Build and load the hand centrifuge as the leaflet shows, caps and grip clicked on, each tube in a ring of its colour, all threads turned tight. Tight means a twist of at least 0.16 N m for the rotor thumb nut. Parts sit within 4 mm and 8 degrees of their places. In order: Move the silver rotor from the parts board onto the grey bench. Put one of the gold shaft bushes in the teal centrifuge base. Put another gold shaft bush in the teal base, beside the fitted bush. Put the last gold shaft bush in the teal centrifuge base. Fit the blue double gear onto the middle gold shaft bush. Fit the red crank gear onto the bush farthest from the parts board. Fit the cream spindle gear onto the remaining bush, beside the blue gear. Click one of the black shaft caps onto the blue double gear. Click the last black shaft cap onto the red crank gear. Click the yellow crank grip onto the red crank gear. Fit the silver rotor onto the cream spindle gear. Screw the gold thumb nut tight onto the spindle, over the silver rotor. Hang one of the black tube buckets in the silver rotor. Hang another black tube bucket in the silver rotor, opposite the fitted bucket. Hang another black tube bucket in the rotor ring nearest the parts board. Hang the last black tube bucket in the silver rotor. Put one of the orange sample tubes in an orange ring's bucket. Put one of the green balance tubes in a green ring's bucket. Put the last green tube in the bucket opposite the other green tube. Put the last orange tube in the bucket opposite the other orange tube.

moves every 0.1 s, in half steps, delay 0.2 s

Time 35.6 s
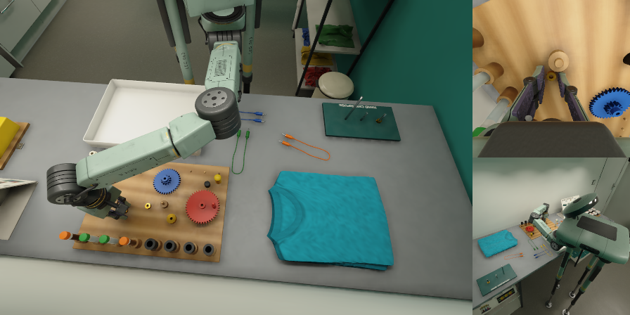C564 R409676289500600501538499592025e489607329

R500500500500500500475
hold
hold
hold
hold
hold
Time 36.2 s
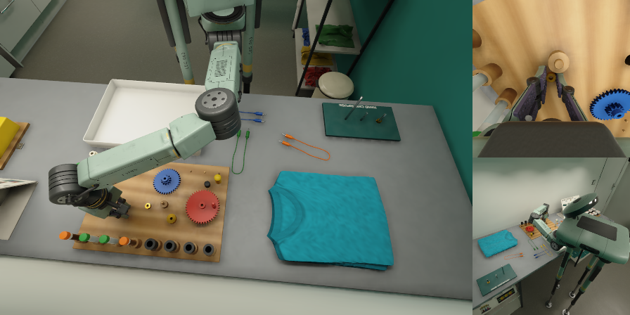C564 R409676289500600500538499592016e489607329

R500496500
R500484500
R500474500
R500480500
hold
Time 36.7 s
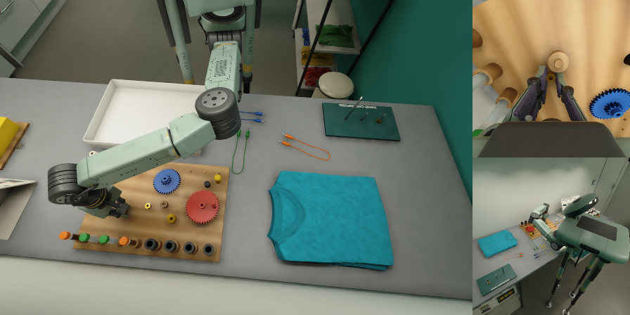C564 R409673289500600500538500592015e489605330

hold
hold
hold
R503472500
R509440502
R526408510
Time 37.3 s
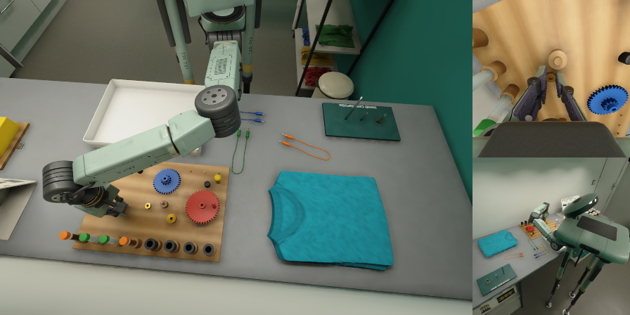C564 R409670289500600501538499592015e489604330

R549396520500502500500e550452516
R574400532500506500500
R595414538500510500500
R610432545501512499500
R617450549501514499500
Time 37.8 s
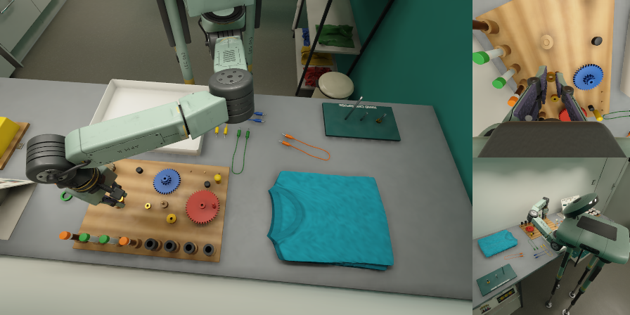C564 R421647294500600499541501591015e506591335

R624464550501516499500
R624476550504516498500e613496556
R629484551504518498500e612506564
R626490552503518500500e608512571
R630494553501520499500e606518579
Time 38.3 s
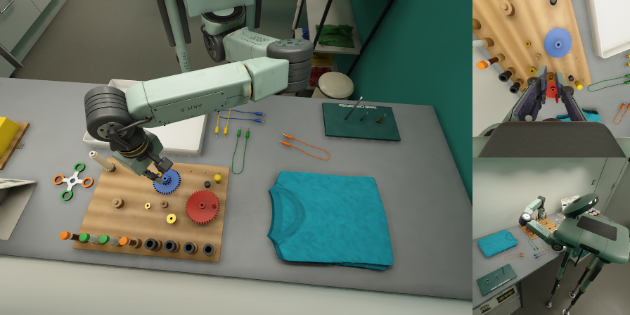C564 R456636308500600499555501584015e536587350

R632496554501520499500e601526585
R627500553503520500500e591532590
R630502553503522500500e584536598
R627502553501522499500e573530607
R630500553501522499500e563514621
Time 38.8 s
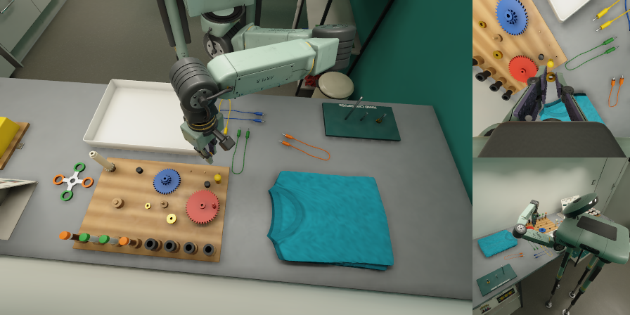C564 R487635321499600499568501574015e563594374

R632500554501524499500e548496635
R629502554501524499500e535498634
R630502553501522499500e523496636
R629500551501522499500e510492630
R626500552501522499500e503502616
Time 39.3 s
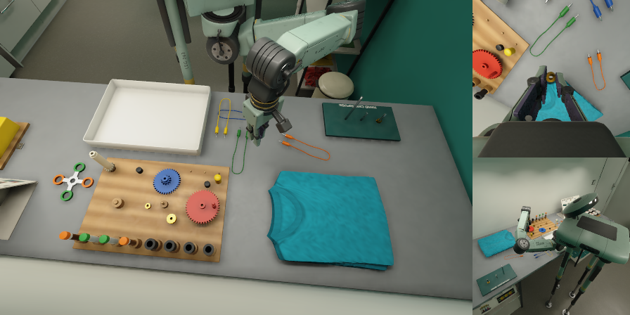C564 R521635335500600499582501558015e575595409

R629500554501522499500e496504609
R630500553500522500500e489504598
R627500550500520500500e483496584
R629500551501520499500e483496573
R629502551500520497500e485502559
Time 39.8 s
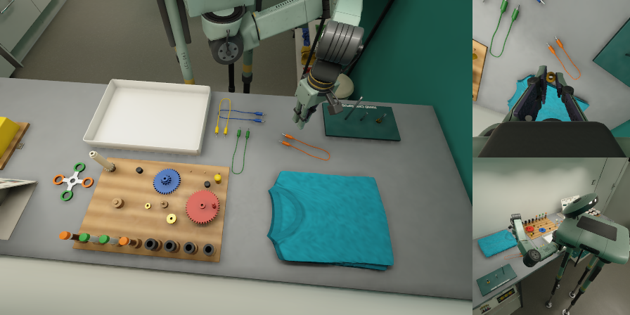C564 R555635349499600499592501540015e573596437

R627502550500518497500e483494549
R630502553501518499500e486498536
R626498552501516499500e495508520
R627500550500514497500e499510513
R624504550499512499500e496490504
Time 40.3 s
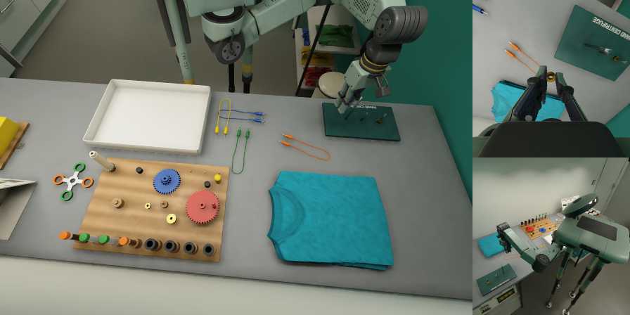C564 R593635365499600500597501523015e570597449

R619508548500512497500e498490496
R600524539500510497500
R572546525
R537574512501502499500
R511592502
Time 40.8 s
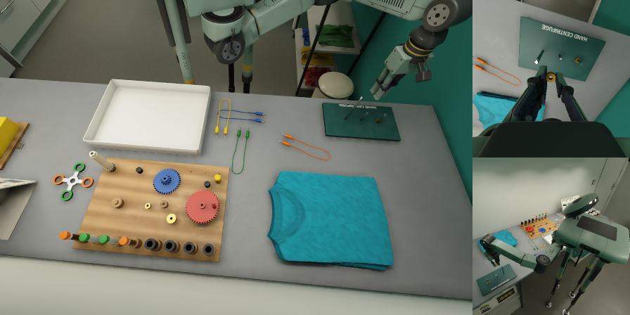C564 R620639376499600499599501514015e571599449

R500588497
R500564497
R500536497
hold
hold
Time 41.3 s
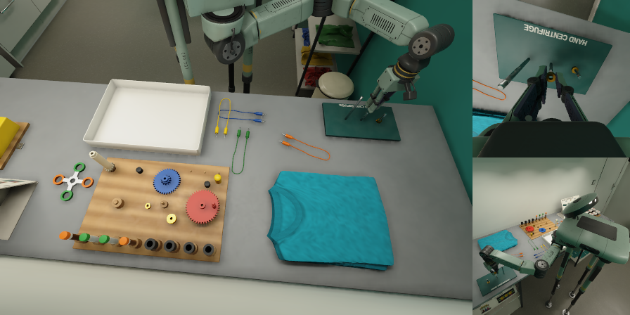C564 R623658377499600500599501513015e572608451

hold
R500500500
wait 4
R500502500
R499506501499500499500
R499510501
R500512503
R500512500501500499500
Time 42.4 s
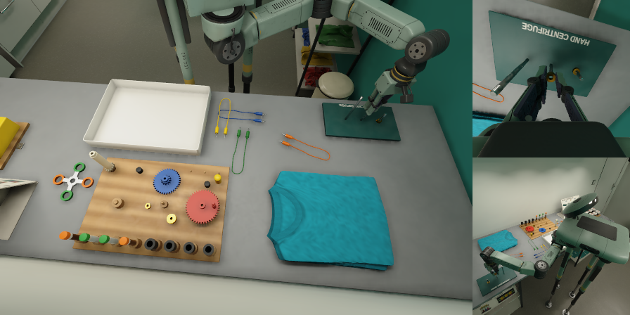C564 R623660376500600499599500513015e572608451

R500512500
R500512500
R500512500
R500512500
R500510500
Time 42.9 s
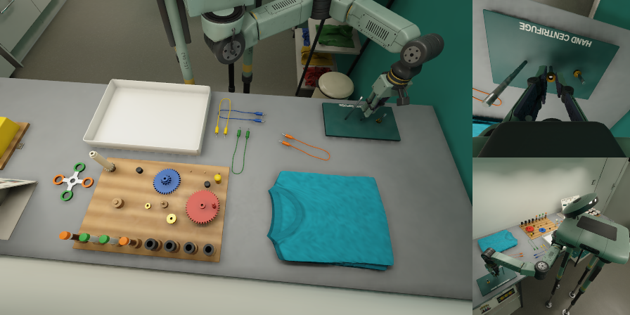C564 R623663377501600500599499513015e572610452

R500510500
R500512500
R500512500
R500512500
R500512500
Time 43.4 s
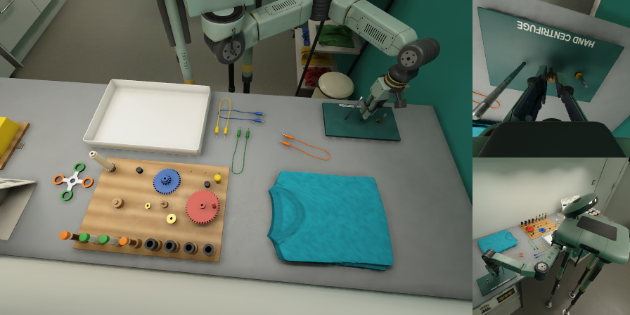C564 R623666377501600500599499513015e572611452

R500512500
R500510500
R500510500
R500512500
R500512500
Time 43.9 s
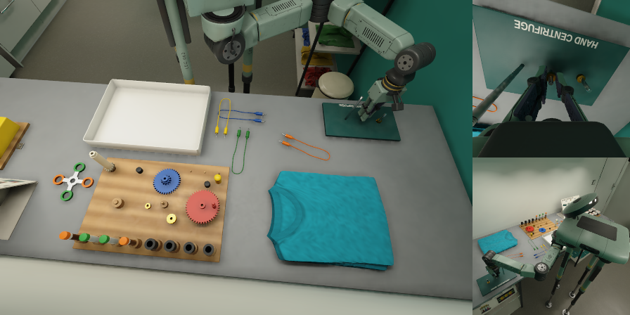C564 R623669377501600500599499513015e573612452

R500512500
R500512500
R500512500
R500510500
R500510500
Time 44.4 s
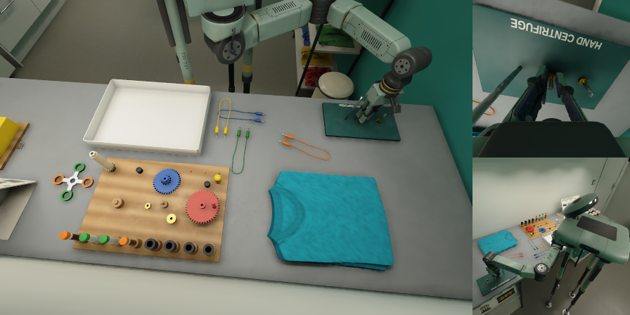C564 R623673377501600500599499513015e573614452

R500512500
R500510500
hold
hold
R500500500
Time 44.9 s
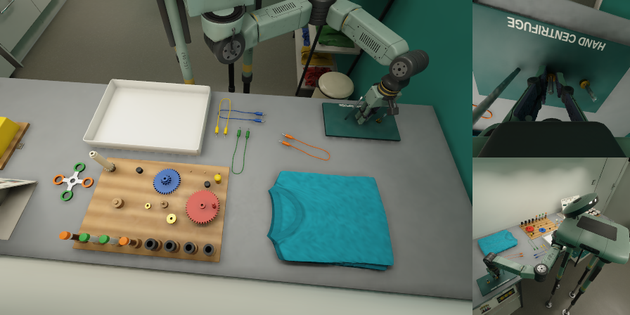C564 R623674377501600500599499513015e573615452

hold
hold
hold
hold
hold
R500500500500500500514
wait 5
